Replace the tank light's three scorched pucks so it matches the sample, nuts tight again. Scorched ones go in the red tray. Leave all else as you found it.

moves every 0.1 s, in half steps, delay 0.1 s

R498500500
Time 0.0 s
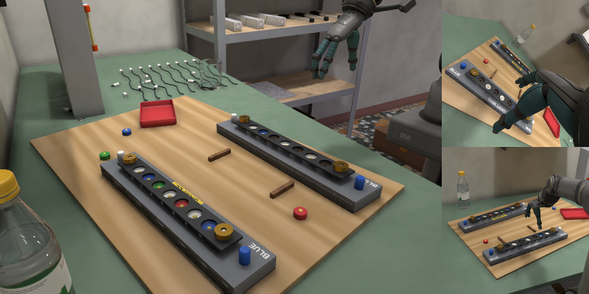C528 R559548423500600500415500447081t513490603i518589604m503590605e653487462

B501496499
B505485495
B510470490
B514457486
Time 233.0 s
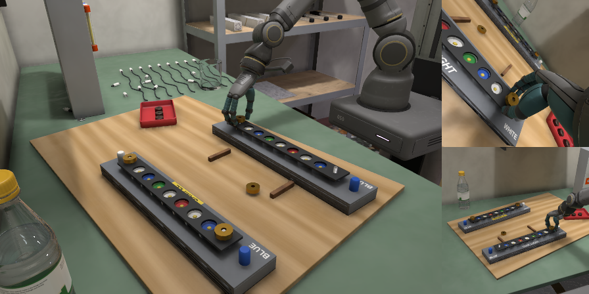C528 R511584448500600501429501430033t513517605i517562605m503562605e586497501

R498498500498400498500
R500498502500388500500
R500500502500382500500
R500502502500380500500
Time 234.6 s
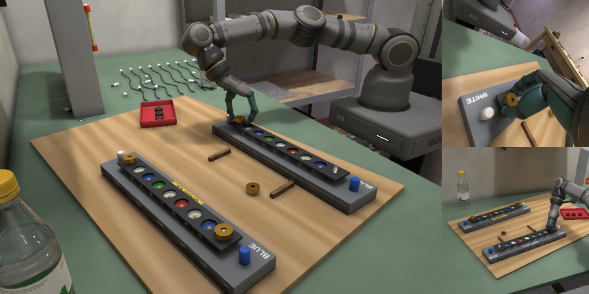C528 R510584449501600501590500456033t513517605i517562605m503562605e556536490

R500498500500510500500t500505500i500496500m500495500
R500498500500518500500i500496500
R500498500500530500500t499505500i500496500m500495500
R500500500500554500500t500499500i500496500m500495500
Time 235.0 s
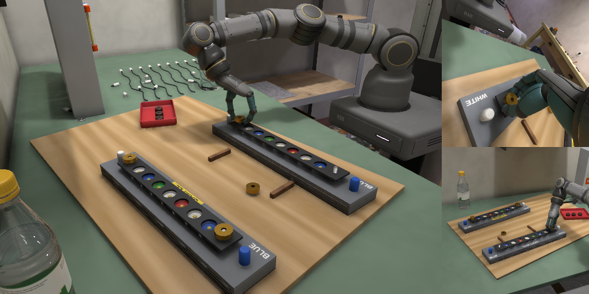C528 R510584449501600501586500450026t513520605i517558605m503558605e556535492

R502500500500580500500i500496500m500495500
R502500500500602500500i500501500m500495500e544442602
R500500500498616500500t501507499i500499500m501500500
R500498500498622502500t501513498i500496499m501499499
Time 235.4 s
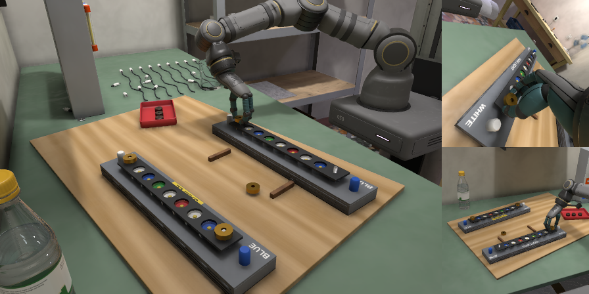C528 R511584448501600501551501414025t512518605i518556605m503554606e560528505

R500500500498624500500t501516496i500492498m501498498
R500500500500624500500i500493498m500496498
R500500498500624500500t502514497i500493498m500494498
R498500498500614500500
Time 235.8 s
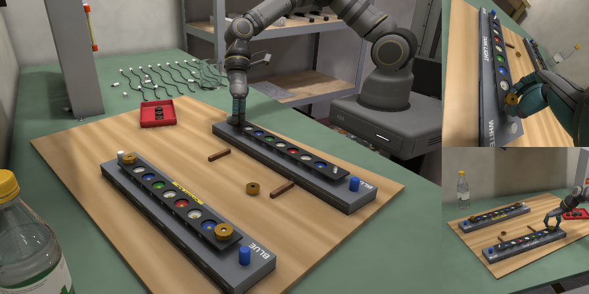C528 R510584448501600500477501403022t512521604i518555605m504555605e573512515

R500500500500602502500
R498500500500586502500t503514497
R500500500500576502500
R498500500500570500500
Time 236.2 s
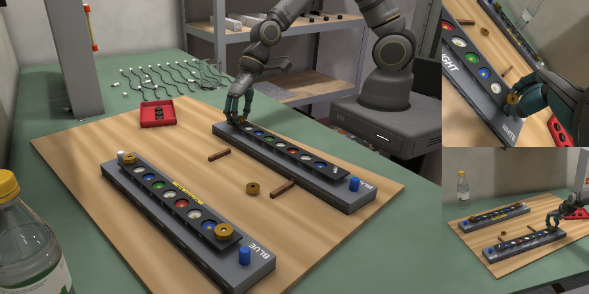C528 R510584448501600500425500434021t512521605i518555605m503555605e585497502

R498500500500568500500
R500498500500568500500
R500498498500568500500
R498498498500574500500e526502428
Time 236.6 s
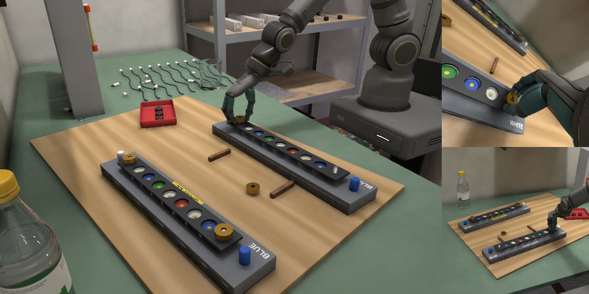C528 R510584448501600499404501472021t512522605i518556605m503555606e593493485

R498498500502580500500
R498498500502594502500
R496498500504604502500
R496498500504616502500
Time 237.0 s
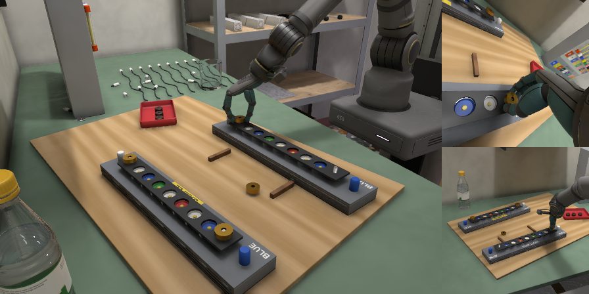C528 R510584448501600498403501524021t513522605i518556605m503556606e596494474

R496498500502620500500
R498498502502624500500
R498498502502624500500
R500498502502624500500
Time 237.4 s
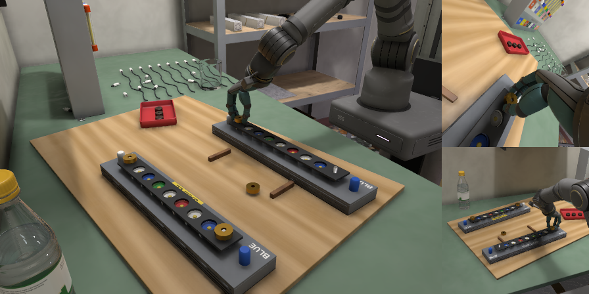C528 R510584449500600499445501584022t513521605i518555605m503555606e592501461

R500498500502624500500
R500498500502624498500
R500500500502616498500
R502500500500580498500
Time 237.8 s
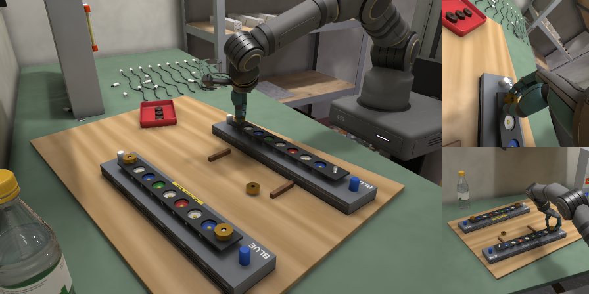C528 R510584449499600500519500598021t512521605i518555605m503555606e579516453

hold
R502498500
Rt503512497
Rt502510498i499495499m500495498
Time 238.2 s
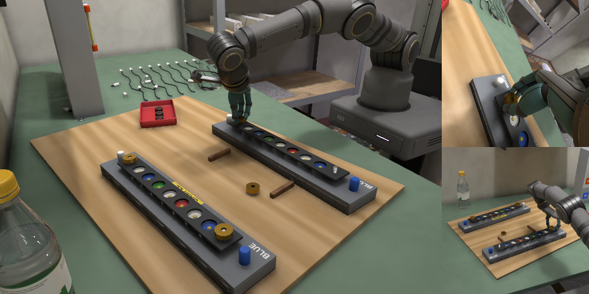C528 R510584449499600500544500590022t513521605i518555605m503555606e572524454

Rt501507498i499496499m500497498
R498498500500498500500t500503500i500499500m500499500
R498498500500494500500t499500500i501500500m500501500
R498498500500482500500t499499500i500501500m500501500
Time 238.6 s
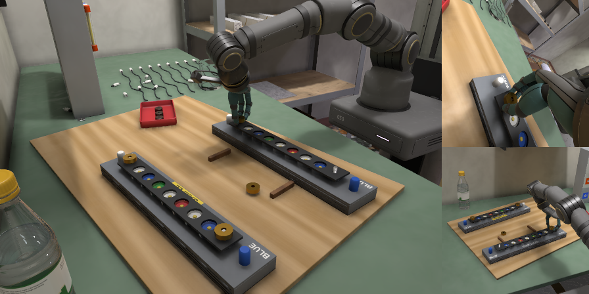C528 R510584449500600500543500590023t513520605i518556606m503556606e572525454

R498500500500468500500t500498500i500501500m500502500
R498500500500434500500t500498500i500502500m500502500
R498498500500402500500t500496500i500505500m500506500e564420506
R500498500500382500500t500497500m500505500
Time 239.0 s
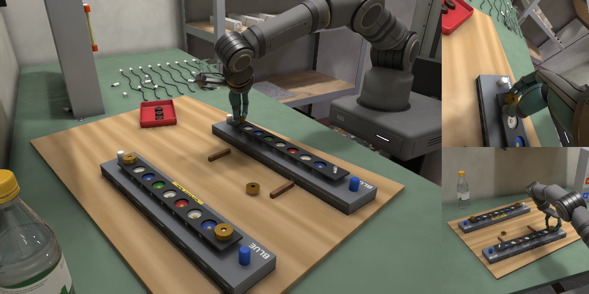C528 R509584449500600500517500599027t513518605i518558606m503558606e576520453

R500498500500378500500
R500500498500378502500t500500499i499501500m500501500
R500500498500380502500
R502500498500380500500
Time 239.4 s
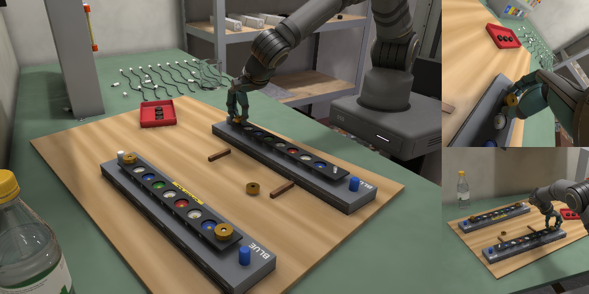C528 R509584448500600500444500583034t513516605i518562606m503562606e589504458

R502500498500380500500
R502500500500384500500
R500500500498390500500
R500500500498402500500
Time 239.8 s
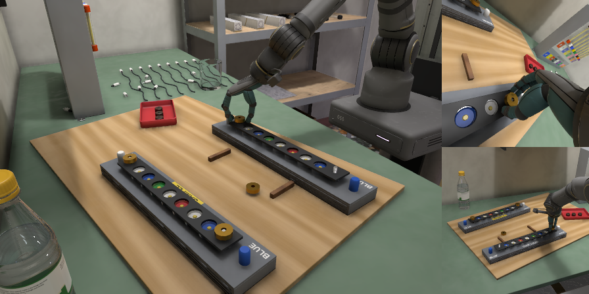C528 R510584448500600500403500523033t513517604i517562606m503562606e596495470

R498498500498414500500
R498498502500424500500
R498500502500430500500
R498500502498434500500
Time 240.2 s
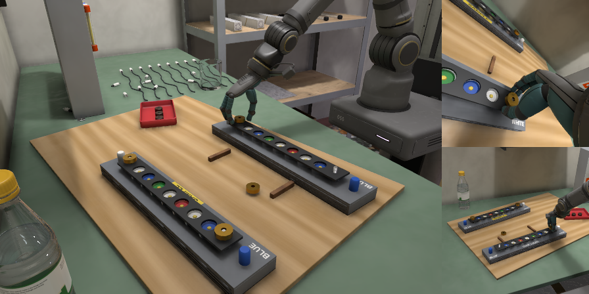C528 R510584448500600501405501469033t513517604i517562606m503562606e595493482

R498500500498434498500
R498498498498434498500e452532599
R498498498498430498500
R498496500498422498500
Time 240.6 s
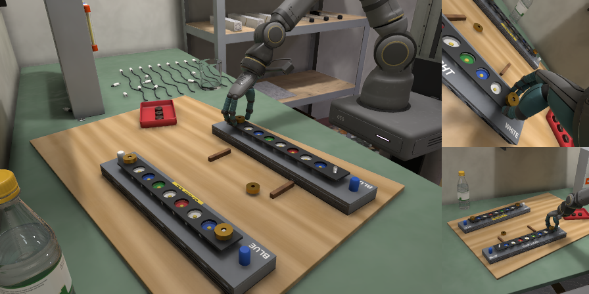C528 R510584448500600501425501433033t513517604i517562606m503562606e588496497

R498498500498412498500
R500498500498398498500
R500500502498388500500
R500500502498382500500
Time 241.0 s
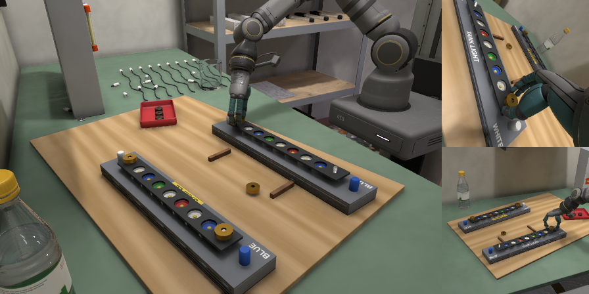C528 R510584448501600501473501404033t513516604i517562606m503562606e577507513

R500500502500380500500
R500500502500378500500
R502500502502378500500
R502502502502378500500
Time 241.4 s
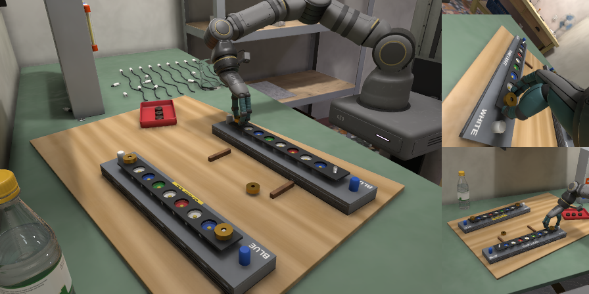C528 R510583448500600500546500411033t513516604i517562606m503562606e564524511

R502500500502386498500
R502500500502422498500
R502498498502462500500
hold
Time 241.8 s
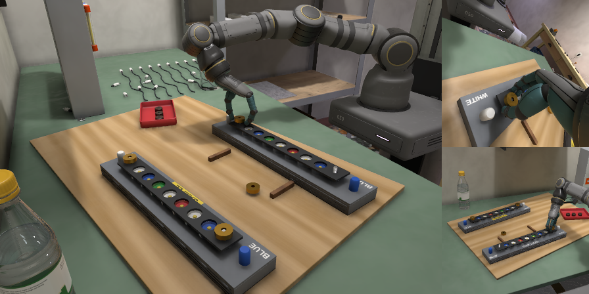C528 R510584449501600500589499454033t513516604i517562606m503562606e556536492

hold
hold
R500498500500504500500t500502501i500496500m500496500
R500498500500508500500t500504501i500494500m500494500
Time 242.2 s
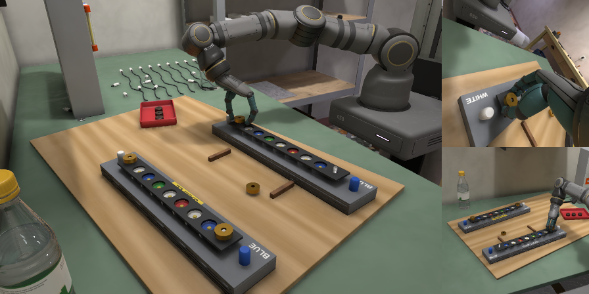C528 R510584449500600500590500456033t513517604i517562606m503562606e556536491

R500498500500518500500t500505500i500494499m500494499
R500500500500530500500t500506500i500494500m500494500
R500500500500556500500t500501500i500494500m500494500
R500500500500580500500i500501500m500495500
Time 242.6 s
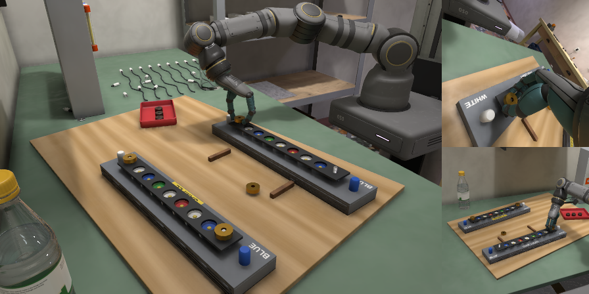C528 R510584448500600500583500445024t512520605i517556606m503555606e556534494

R500500500500602500500t501505499i500498499m500499499
R500500500498616500500t501511497i500495498m500499498
R500500500498622500500t501515496i500491498m501497498e569422578
R500500498498624500500
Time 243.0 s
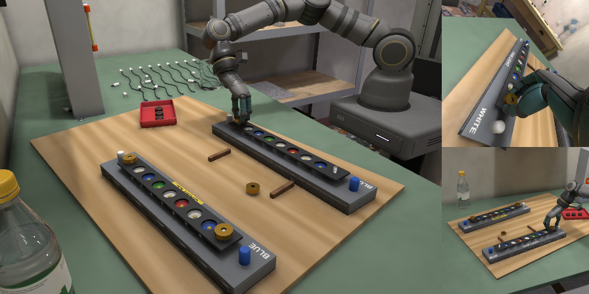C528 R510584448500600501534501406022t513521605i518555605m503555605e563524509

R500500498498624500500m500495499
R500500498498624500500t502513497
R500500500500614500500
R500500500500600500500
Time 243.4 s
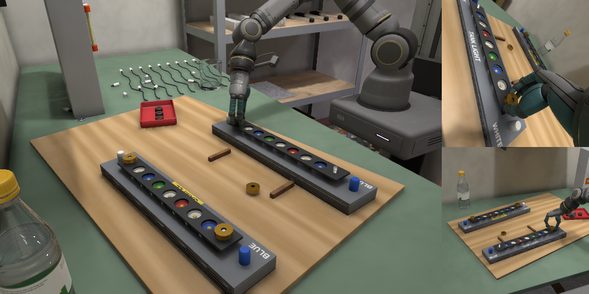C528 R510584448501600500459500409021t511521604i518554605m503554606e577508513

R498500500500586500500
R498500500500576500500
R498500500500570500500
R500500500500568500500
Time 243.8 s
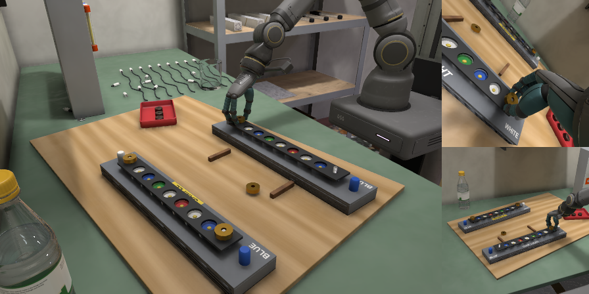C528 R510584448501600499418500443021t512521604i518555606m503554606e587496498

R500498500500566500500
R500498500502568500500t503513497i499492497
R500500500502572500500e526504426
R498498500502580500500
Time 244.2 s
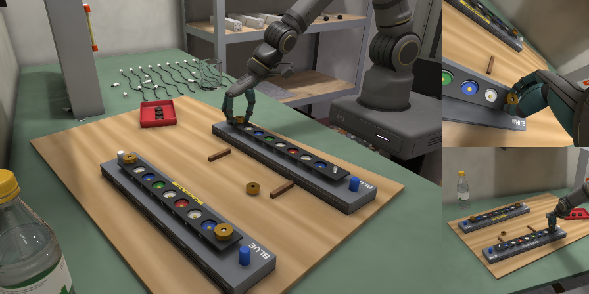C528 R510584448501600499402501482021t512522604i518555605m503555606e594492482

R496498500502594502500
R496498500504606500500
R496498500504616500500
R498498500504620500500
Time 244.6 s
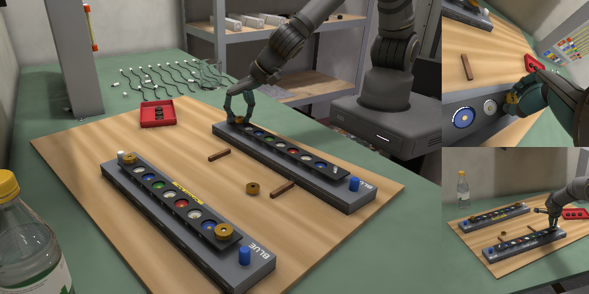C528 R510584448500600498409501540021t513521605i518555605m503554606e596495470

R498498500504622500500
R498498500502624500500
R500498500502624500500
R500498502502624500500
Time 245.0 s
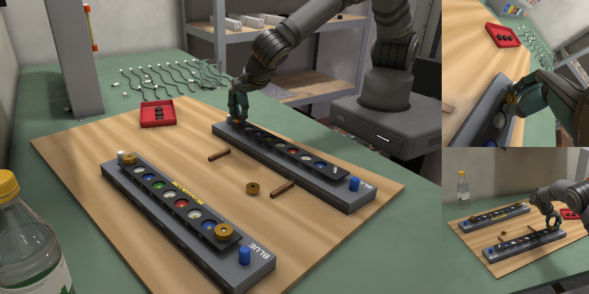C528 R509584449499600499462501593021t513521605i518555605m503554606e589504458

R500500502502624498500
R500500502500616498500
R502498500500580498500
R502498500
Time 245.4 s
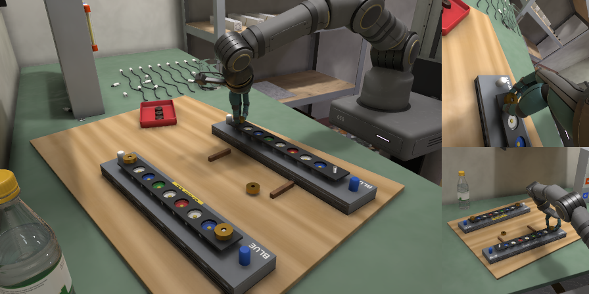C528 R509584449499600500536501593021t513521605i518555605m503554606e576521453

hold
hold
R500498500500498498500t501510498i499494499m501496499
R500498500500492498500t500503499i500498499m500499499
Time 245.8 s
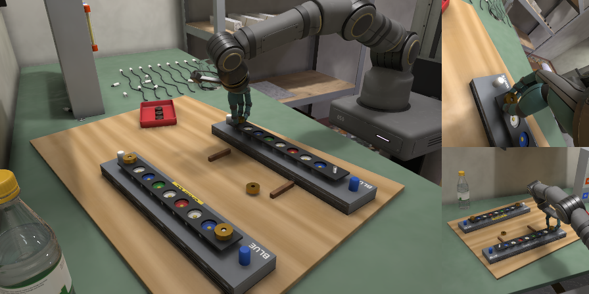C528 R510584449499600500544500590021t513521605i518555605m503554606e572525454

R498498500500482500500t500499500i500501500m500501500
R498498500500468500500t500499500m500501500
R498498500500434500500t500498500i500502500m500502500
R498500500500402500500t500498500i500502500m500502500
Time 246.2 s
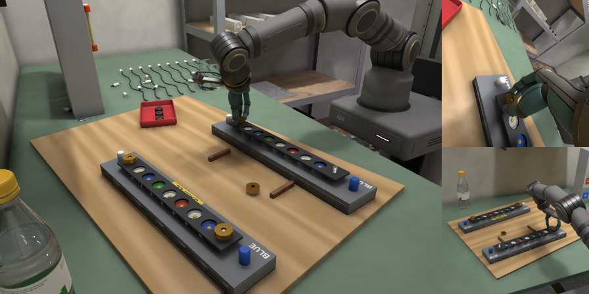C528 R509584449500600500531500595024t513520605i518557605m503556606e574523454

R500498500500378500500t500495500i500505500m500507500
R500498498500372500500t500497500i500504500e574406536
R500498498500372500500t500499500m501504500
R500500498500372502500m501501499
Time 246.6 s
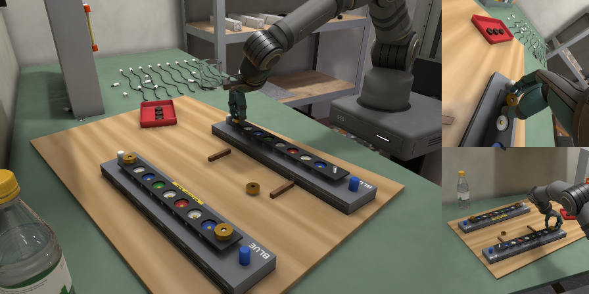C528 R509584449500600500459500591033t513516605i518561605m503562606e586508455

R502502498500372502500
R502500500500374500500
R502500500500384500500
R500500500498398500500
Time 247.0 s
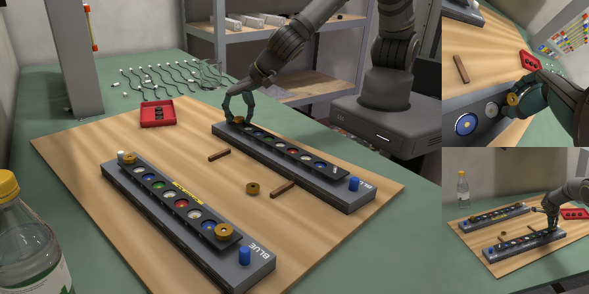C528 R510584448500600500406500534033t513516605i518562605m504562605e595496467

R500500500498414500500
R498500500498424500500
R498500500500432500500
R498500502500436500500
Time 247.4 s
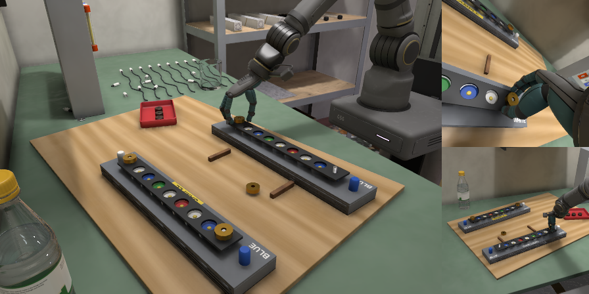C528 R510584448500600500402500480033t513516605i518562605m504562605e595493478

R498500502500440500500
R500500500498440498500
R500500498498440498500
R500498500498438500500
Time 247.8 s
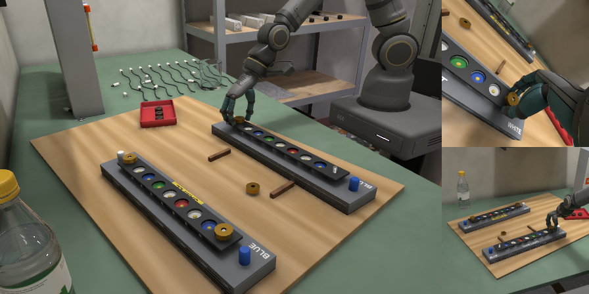C528 R510584448500600500416501445033t513516605i518562605m504562605e590494492

R498496500498436500500
R498498502498432500500
R500498500500420500500
R500500502500406500500
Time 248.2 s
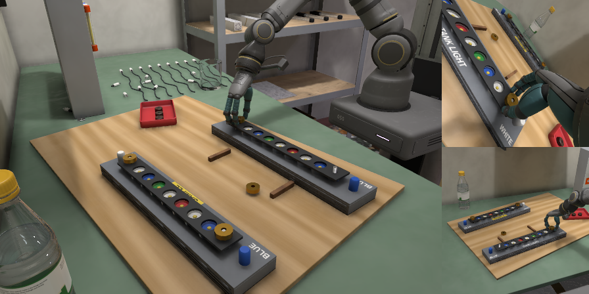C528 R510584448500600500445500416033t513516605i518562605m504562605e583500506

R500500500500390500500
R498502502500380498500
R500500502500374500500
R502500502500380500500
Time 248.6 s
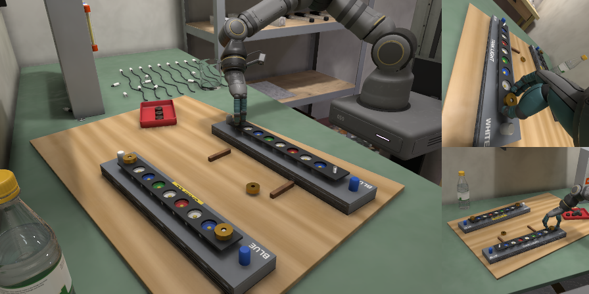C528 R510584448500600500511500401033t513516605i518562605m504562605e570515514

R502500502500416500500
R502502500502458498500
hold
hold
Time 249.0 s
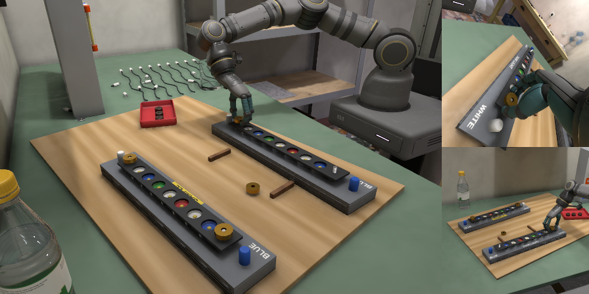C528 R510584448500600500555500416033t513516605i518562605m504562605e561527506

hold
R498498500500504500500t500504500i500497500m500498500
R498498500500510500500t500506500i500495500m500496500
R498498500500520500500m500496500e509494520
R500498500500530500500t499500500i500495500m500496500
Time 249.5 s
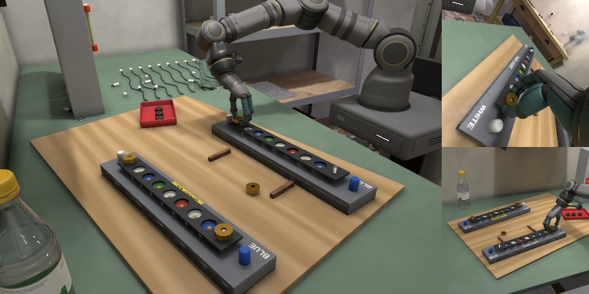C528 R510584448501600500553500415029t513519605i518559605m504561605e561527506

R500498498500554500500i500495500m500496500
R500498498500578500500i499500500m500496500
R500500500500600500500t501501500i500501500m500496501
R500500500500610502500m500496501
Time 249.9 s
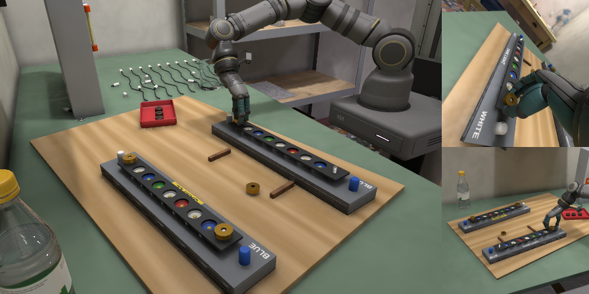C528 R510584448501600501525500403025t512518605i518555606m504556605e566522512

R500500500500614502500t501505499i500497499m500500499
R500500500500612500500t501509498i500494499m500499498
R500500500498602500500t501513497i500492498m500497498
R498500500500588500500t502513497i499491498m500495498
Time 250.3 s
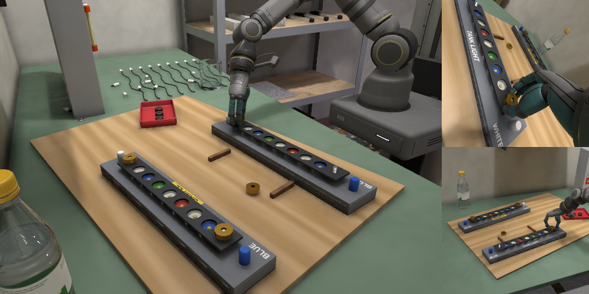C528 R510584448501600501457501409023t512520605i518556605m504555605e578506511

R498500500500576502500
R498498500500570502500
R498498500500566502500
R498498500500566500500t501510498i500492498m500496499
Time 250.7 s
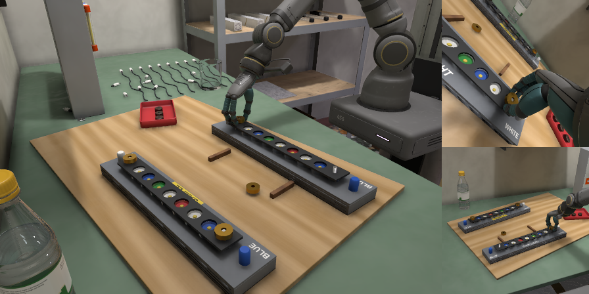C528 R510584448501600500418500442021t513521604i518555605m503555605e588495496

R498498500500566500500t501512497i500491497
R498498500500568500500
R498498500500572500500
R498498500502578500500
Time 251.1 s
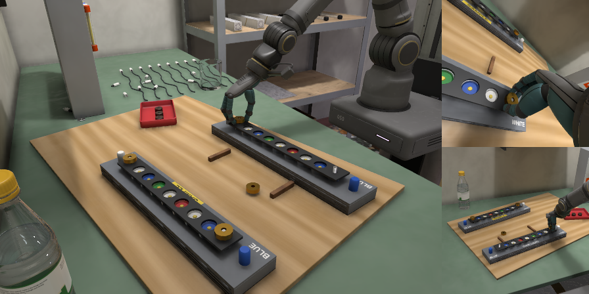C528 R510584448501600499402500480021t512521604i518555605m503555605e595493480

R498498502502592500500e506518436
R498498502502600502500
R498498502502576502500
hold
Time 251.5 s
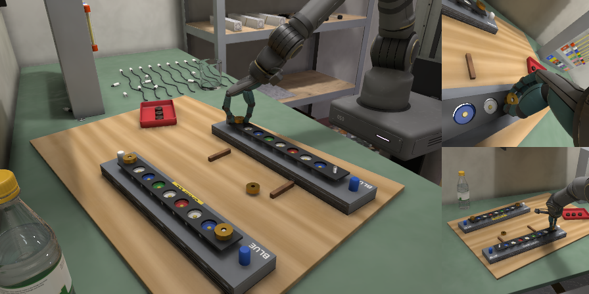C528 R510584448500600499406501533021t512521604i518555605m503555605e596495469

Rt502510498i499493498
Rt501508499i499494499
Rm501497499
R500498500500504500500t501510498i500493498m501496499
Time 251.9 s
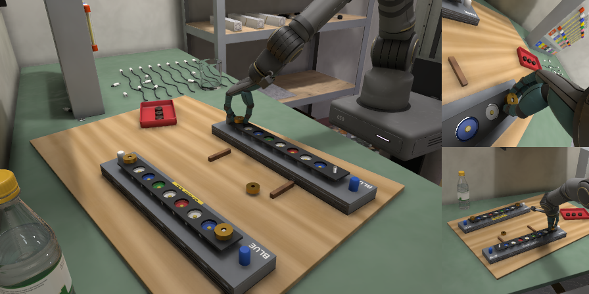C528 R509584448500600499413500549022t512521604i518555605m503555605e596497465

R500498502500524500500t502515496i500490497m500495498
R500498502500548500500
R498498502500564500500t502516496i499488497m500493498
R498498502500568500500
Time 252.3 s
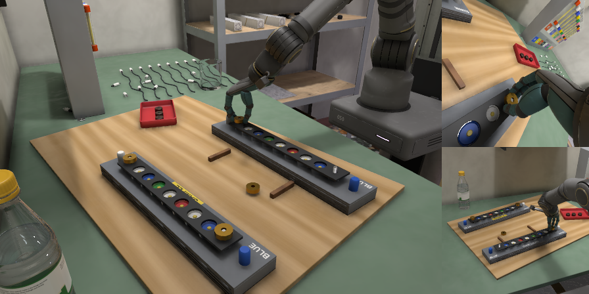C528 R509584448499600500420500559021t512521605i518555605m503555605e595498463

R500498502500568500500
R500498502500568498500
R500498502500568498500
R500498502500568500500
